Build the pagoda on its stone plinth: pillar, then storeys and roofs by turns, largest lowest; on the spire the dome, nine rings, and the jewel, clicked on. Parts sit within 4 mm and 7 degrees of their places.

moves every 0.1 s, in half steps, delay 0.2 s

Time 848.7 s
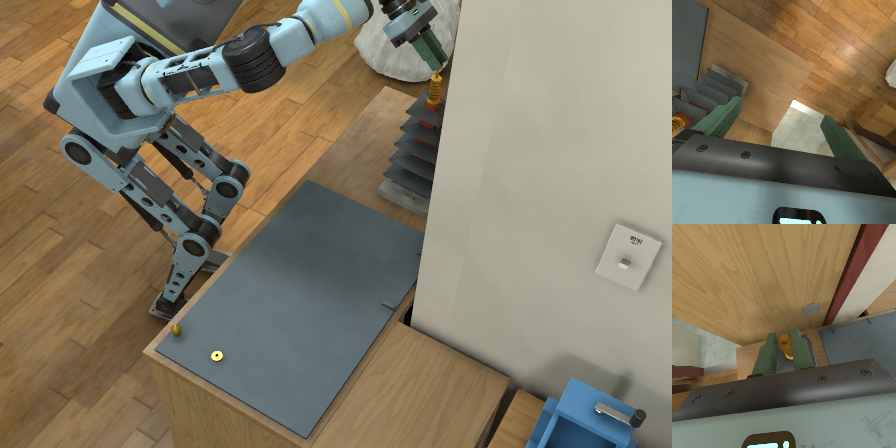C549 R564757576561567458444500417020e473738553 L550759643500600500529500596110e514738701

R500500500
R497490503
R490486509
R478490517
R478496514
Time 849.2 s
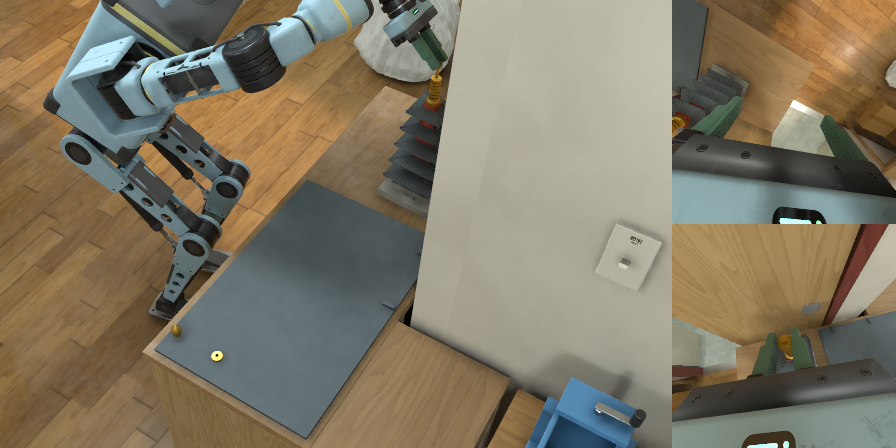C549 R564755577561568459444500417019e472737554 L550759642500600500529500596110e514739701

R487498509
R494500505
R497500503
hold
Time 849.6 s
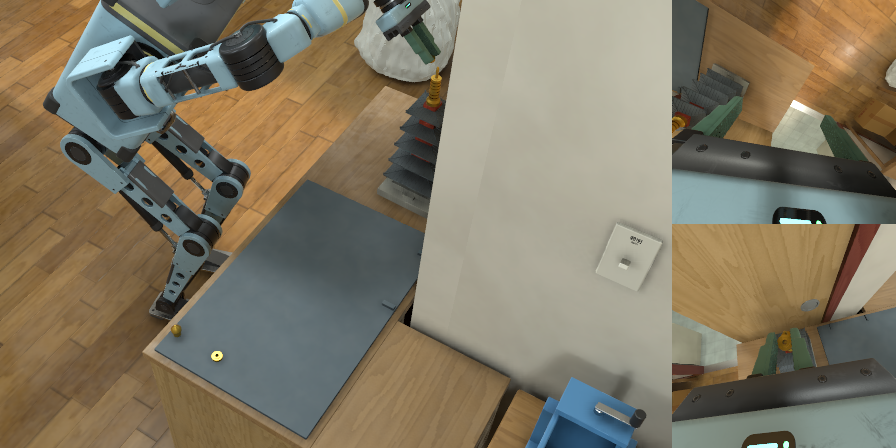C549 R560755579561568459444500417019e471736553 L550759642500600500529500596110e514739701

hold
hold
R512502489
R524504481
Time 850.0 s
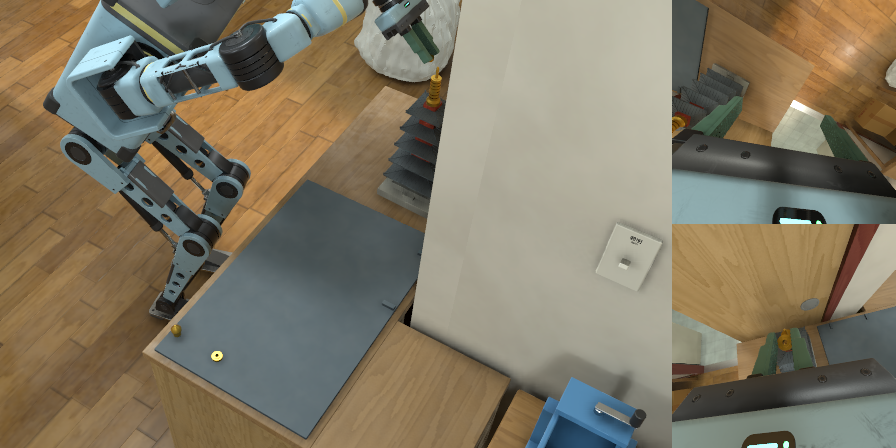C549 R560755579561568459444500417019e471736553 L550759642500600500529500596110e514739701

R524508484
R516512491
R506514495
R501514499
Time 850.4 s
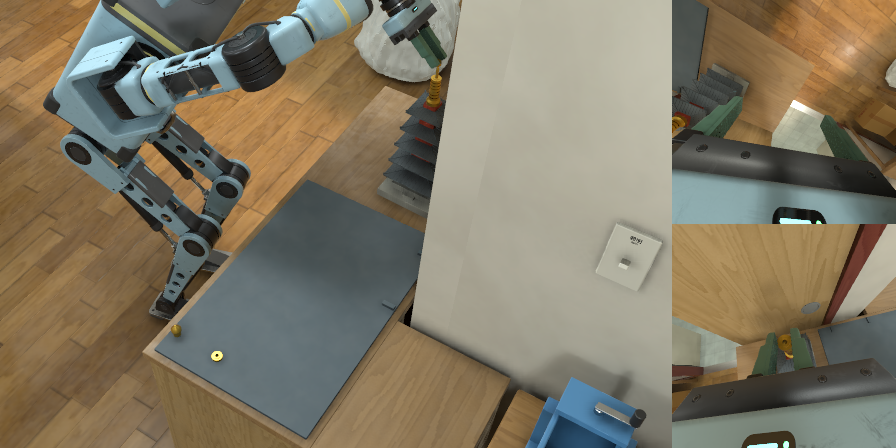C549 R565757576561568459444500417019e473738554 L550759642500600500529500596110e514739701

hold
R500502500
R500500500501500501500
hold
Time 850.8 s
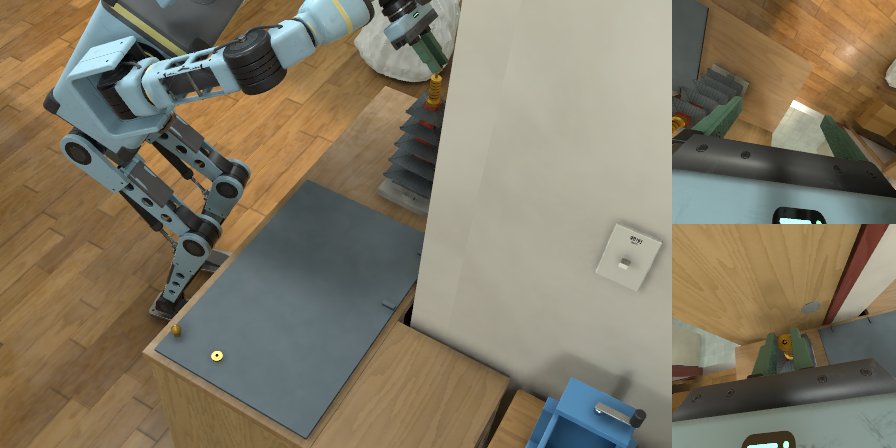C549 R565758576561568459444500417019e473739553 L550759642500600500529500596110e514739701

R500500500500500500500
R500502500
R500512500e497498497
R500522500
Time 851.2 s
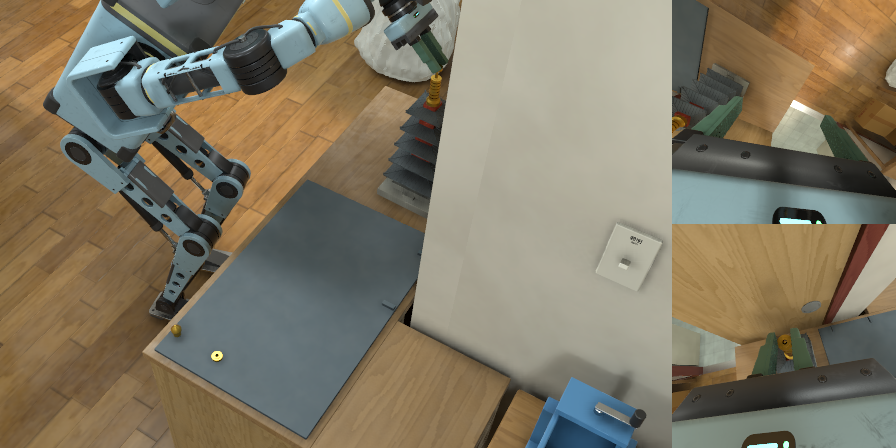C549 R565758576560568459444500417019e473739553 L550759642500600500529500596110e514739701

R499524499
R499522499
hold
R500504500
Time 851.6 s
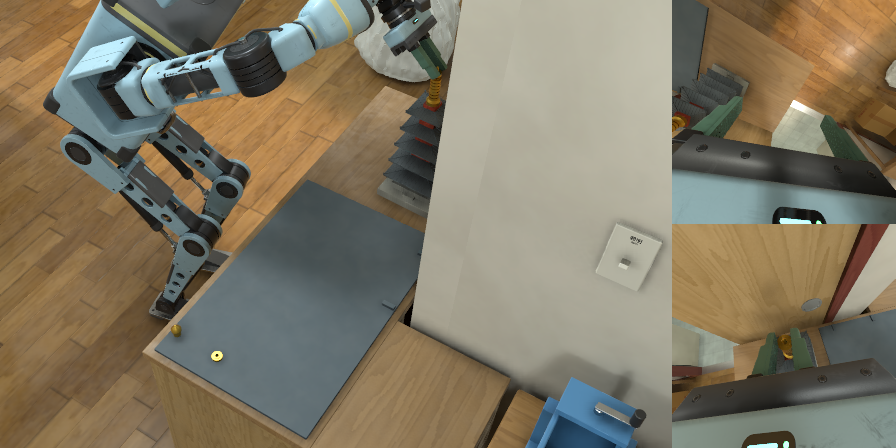C549 R565763576561568459444500417019e473740552 L550759642500600500529500596110e514739701

hold
hold
R500500500500500500512
hold
hold
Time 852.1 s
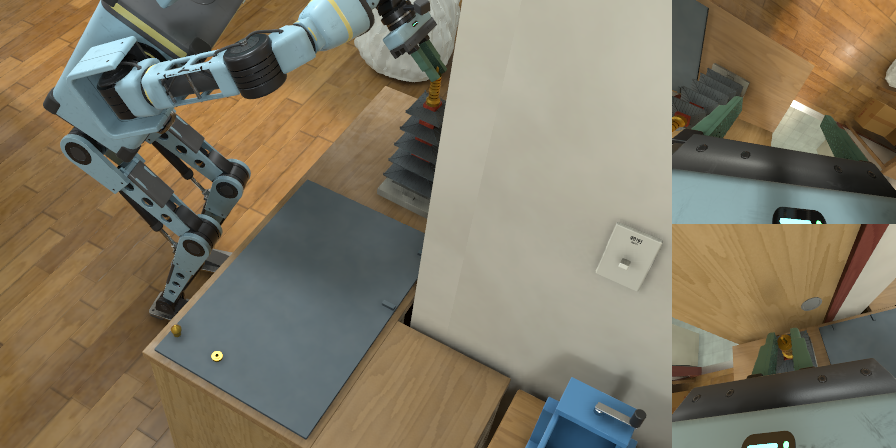C549 R565763576561568459444500417031e473740552 L550759642500600500529500596110e514739701

hold
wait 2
R487496509
R472494517
R455496513500504500500
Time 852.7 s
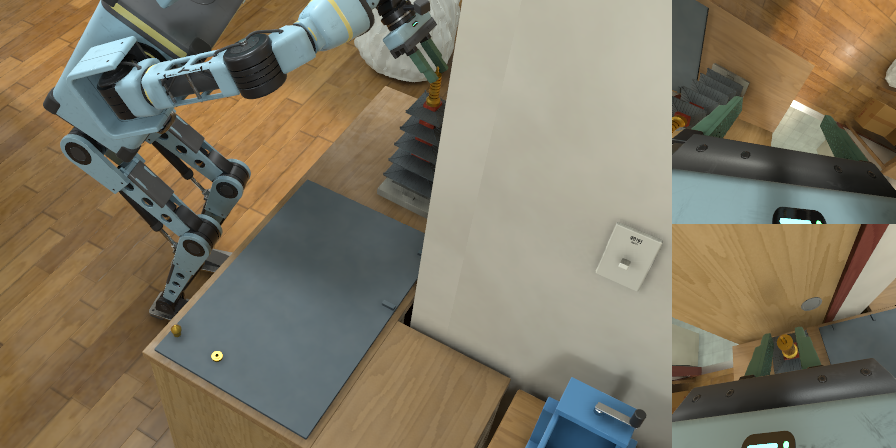C549 R564763577560568459444500417031e473739552 L550759642500600500529500596110e514739701

R446502500500508500500
R438520464500514500500
R432538430501522501500
R427550407501526501500
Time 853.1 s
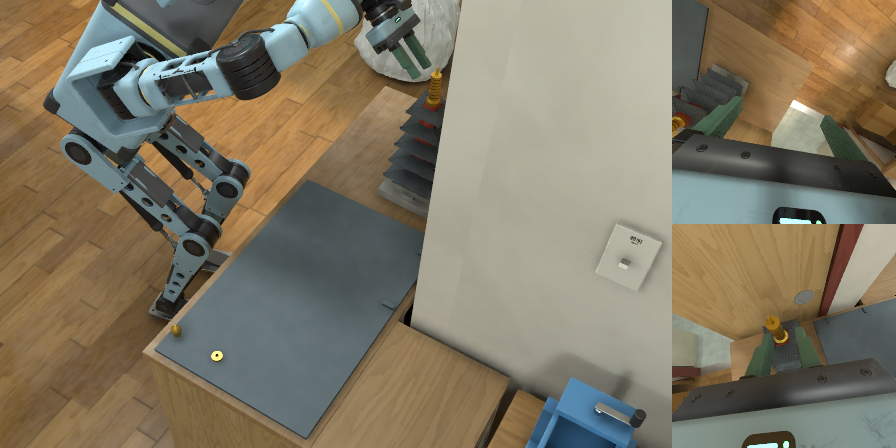C549 R550766573557568454437500422031e469738545 L550759643500600500529500596110e514739701

R422554401500528500500e455514422
R419554401499530501500e450514426
R419552401500530503500e450522429
R419554401501530501500e446526430
